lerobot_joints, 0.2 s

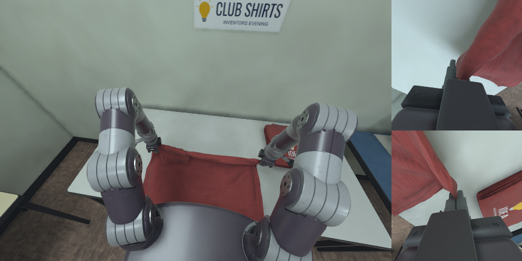R joints 16 34 21 106 1 11 -90, 441 -293 125, 14 -4 -99, 95 -27 14, 6. L joints 17 31 26 103 1 13 -90, 437 306 124, 13 4 -99, -94 -31 -14, 8. Torso joints 731. Base. Camera 20 11 843, 63 9 -77, 15 -99 0
{"right_j1.pos": 15.5, "right_j2.pos": 33.7, "right_j3.pos": 21.1, "right_j4.pos": 105.6, "right_j5.pos": 0.7, "right_j6.pos": 11.3, "right_j7.pos": -90.3, "right_grip.pos": 7, "left_j1.pos": 17.5, "left_j2.pos": 31.2, "left_j3.pos": 25.7, "left_j4.pos": 102.6, "left_j5.pos": 0.6, "left_j6.pos": 12.5, "left_j7.pos": -90.0, "left_grip.pos": 8, "t1.pos": 731.4, "forward.pos": 0.0, "left.pos": 0.0, "turn_left.pos": 0.0}

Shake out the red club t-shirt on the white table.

{"right_j1.pos": 15.6, "right_j2.pos": 33.5, "right_j3.pos": 21.1, "right_j4.pos": 105.9, "right_j5.pos": 0.7, "right_j6.pos": 11.2, "right_j7.pos": -90.4, "right_grip.pos": 4, "left_j1.pos": 17.6, "left_j2.pos": 31.0, "left_j3.pos": 25.8, "left_j4.pos": 102.8, "left_j5.pos": 1.0, "left_j6.pos": 12.4, "left_j7.pos": -90.5, "left_grip.pos": 6, "t1.pos": 731.4, "forward.pos": 44.8, "left.pos": 0.0, "turn_left.pos": 0.0}
